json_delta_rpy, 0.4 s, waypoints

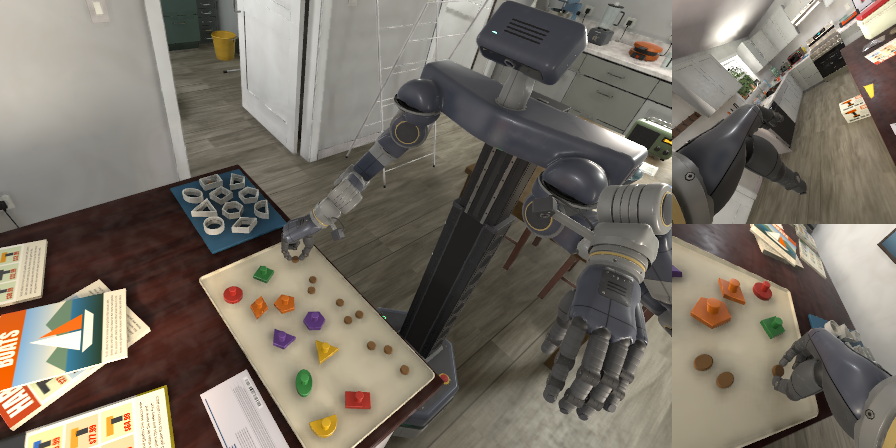R 442 -219 32, 2 -1 -100, 85 -52 2, 9, tips 15 29 124, 15 62 125, 6 44 73, -10 40 65, -22 39 58. L 490 381 409, 40 15 -91, -85 -31 -42, 96, tips 15 12 123, 21 -106 124, 4 -106 125, -13 -107 122, -28 -104 102. Base. Camera 880 356 821, -53 -52 -67, -77 63 12

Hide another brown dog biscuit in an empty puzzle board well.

{"right": {"position": {"x": -7.6, "y": -75.8, "z": 30.6}, "rotation": {"roll": 0.7, "pitch": 1.2, "yaw": -8.4}, "grip": 0.06, "thumb": {"thumb_x": -0.3, "thumb_y": 1.8, "thumb_z": 0.2}, "index": {"index_x": 0.2, "index_y": -1.4, "index_z": -0.7}, "middle": {"middle_x": -0.1, "middle_y": -0.3, "middle_z": -0.1}, "ring": {"ring_x": 0.0, "ring_y": 0.1, "ring_z": -0.1}, "little": {"little_x": 0.2, "little_y": 0.0, "little_z": -0.2}}, "left": {"position": {"x": -1.0, "y": -0.7, "z": 0.6}}, "base": {"forward": -0.3, "left": -0.5, "turn_left": 0.0}}
